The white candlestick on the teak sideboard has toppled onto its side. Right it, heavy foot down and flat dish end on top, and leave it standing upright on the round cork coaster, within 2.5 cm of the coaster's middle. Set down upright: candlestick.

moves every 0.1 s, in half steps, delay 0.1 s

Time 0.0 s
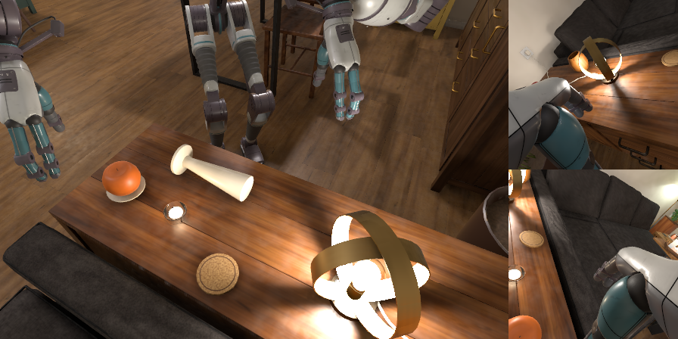C547 R402607366500600500530500404119t521486652i530630654m506630655e322532479 L551605409500600499471501596119t522514652i530370654m506370654e632586500

hold
L488502496500504498500t500497501i500503501m500504500
L468508492500508496500t500493501i500507501m500507500
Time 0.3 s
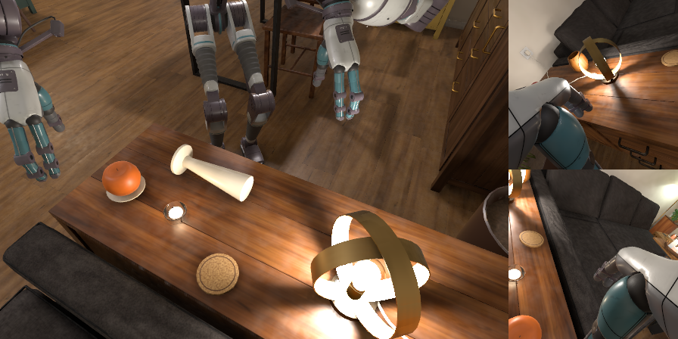C547 R402606366500600500530500404119t521486652i530630654m506630655e322532479 L550605408500600499472501596119t522513652i530371654m506371654e632586500

L440514486500516494500t500490501i500510501m500510500
R498502500 L418518482500522492500t500489500i500510500m500511500
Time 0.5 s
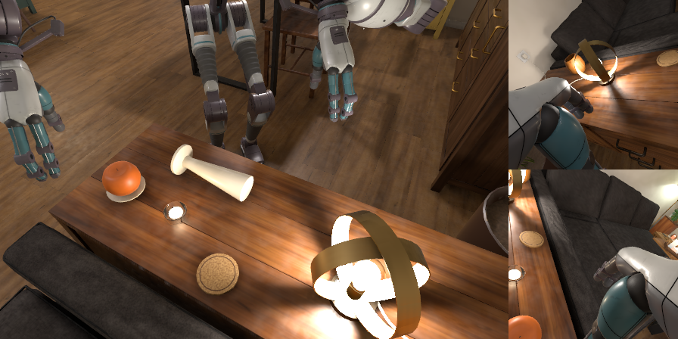C547 R402606366500600500530500405119t521486652i530630654m506630655e322532479 L547606408502600499475501597112t522508653i530376655m506375654e631587498

L404522478498526490500t500490500i500509500m500511500e448512434
L396526476498530488500t500496501i500502500m500502500e444510430
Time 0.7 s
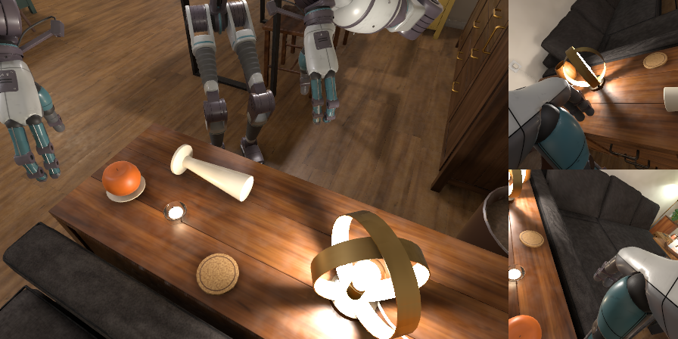C547 R402607366500600500530500405119t521486652i530630654m506630655e322531479 L535609405506600499486502599095t522500653i530384655m506384654e624589489

L392528476498530488500t500485501i500509501m500505500e438510430
L392528476498530490500t500498500i500502500m500503500e434510434
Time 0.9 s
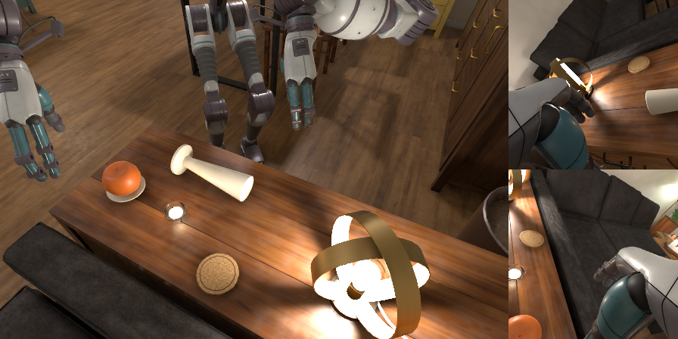C547 R402607366500600500530500405119t521486652i530630654m506630655e322531479 L524612402510599497497503600089t522496654i530386655m506385654e617590481

L394530474498530490500t500498500m500502500e432510438
R502500500 L394530476498530490500t500489500i500508500m500506500e430508440
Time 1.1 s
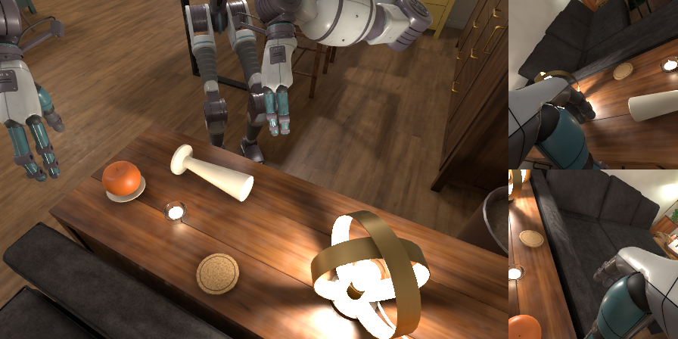C547 R402607366500600500530500404119t521486652i530630654m506630655e322531479 L513615399514599496508503600084t522493654i530388655m506388654e610591474

L394532476498530490500t500503499i500498499m500501500e430506444
L396536474498530490500t500496500i500502500m500502500e428504448
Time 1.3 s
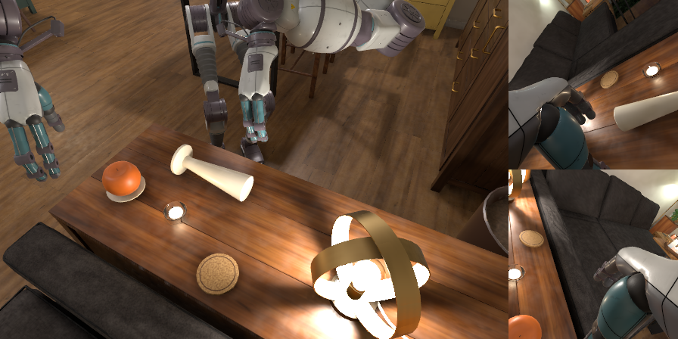C547 R402607366500600500530500404119t521486652i530630654m506630655e322532479 L502618397518598494519503598075t522487654i530393655m506391654e602592468

L398540474498530490500t500509499i500495499m500497500e430506454
L402542474498530490500i500498500e430506458
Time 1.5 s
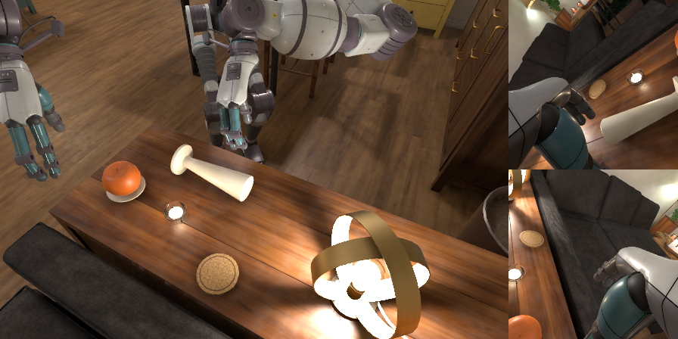C547 R402606366500600500530500405119t521486652i530630654m506630655e322532479 L492622394521597491529502596080t522490654i530390655m506390654e595592463

L416546478498528490500e440506468
L432546480498524492500e452506478
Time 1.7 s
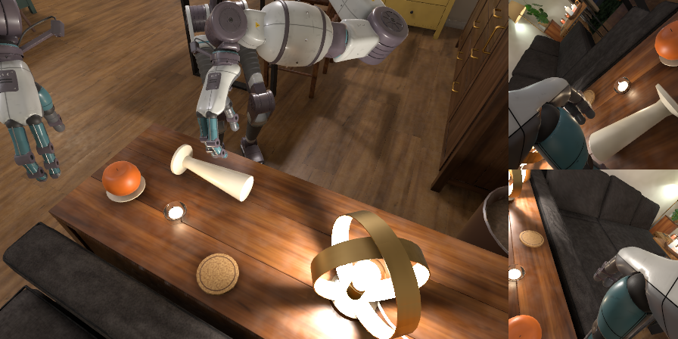C547 R402607366500600500530500405119t521486652i530630654m506630655e322532479 L483627391525596489539501592087t522495653i530388655m506388654e588592459

L456544484498518496500e470508490
L478538488498512498500
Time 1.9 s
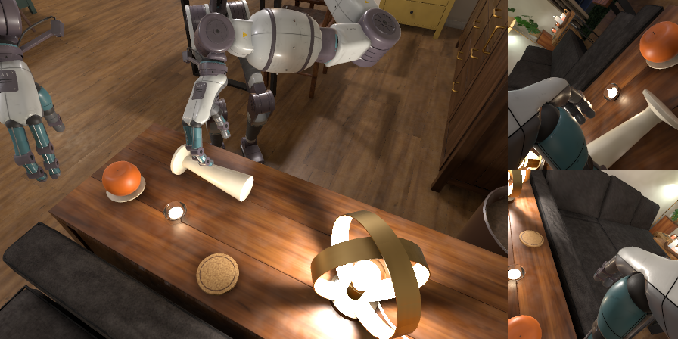C547 R402607366500600500530500405119t521486652i530630654m506630655e322532479 L477631389526595487545500589087t522496653i530388655m506388654e584593457

L494528494500508500500
hold
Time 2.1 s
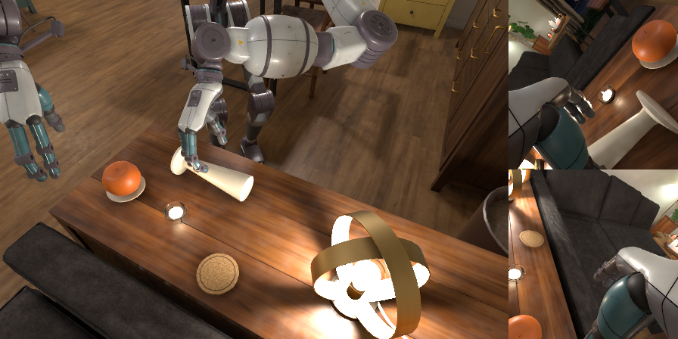C547 R402607366500600500530500404119t521486652i530630654m506630655e322532479 L476634389527595486548500588087t522496653i530388655m506388654e583594457

hold
hold
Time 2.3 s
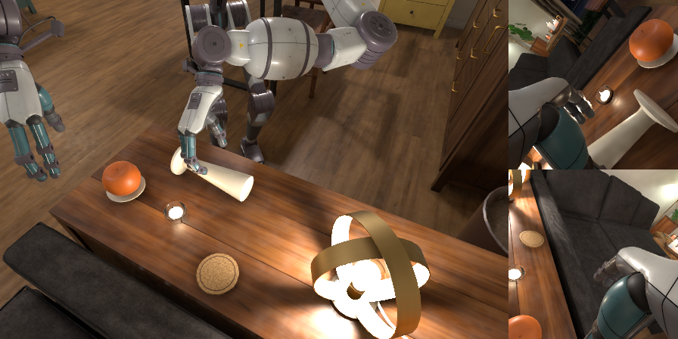C547 R402607366500600500530500404119t521486652i530630654m506630655e322532479 L476635389526595486548500587087t522496653i530388655m506388654e583594457

R500500500
hold
L502504498t500497500i500501500m500502500
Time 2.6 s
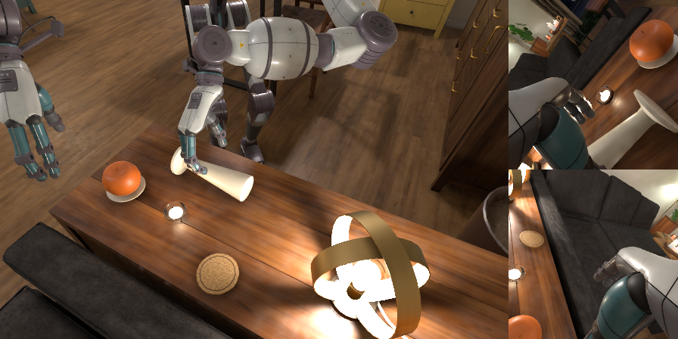C547 R402607366500600500530500405119t521486652i530630654m506630655e322532479 L476635389526595486548500588087t522496653i530388655m506388654e583594457

L502516494t500494500i500504500m500505500
L506532490
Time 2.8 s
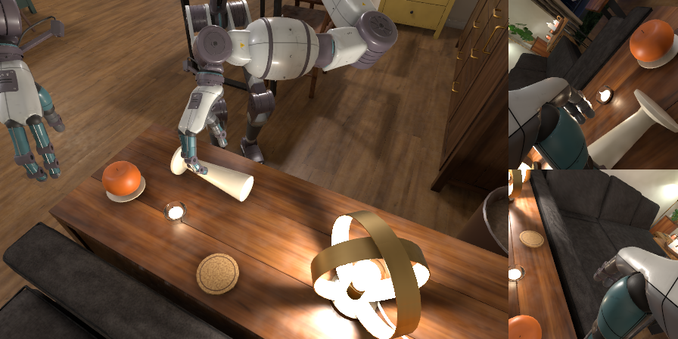C547 R402607366500600500530500405119t521486652i530630654m506630655e322532479 L476635388526595486548500588085t522494653i530389655m506389654e583594458

L510548486t500495500i500504500m500505500
L512554484498498500500t500496500i500505500m500505500e502518512
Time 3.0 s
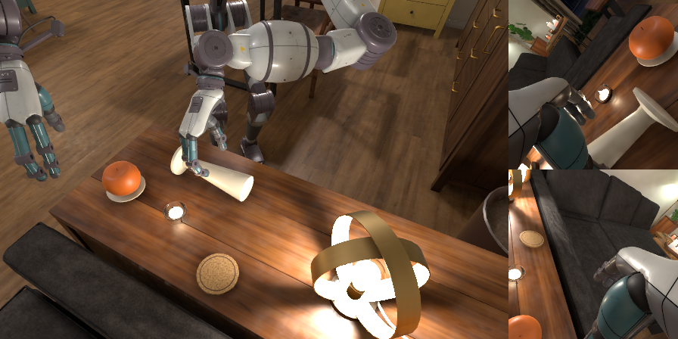C547 R402607366500600500530500405119t521486652i530630654m506630655e322531479 L477639387526595486548500588078t522491653i530392655m506393654e583596459

L512554486t500496500m500505500e502516510
L510546490t500496500i500505500m500505500
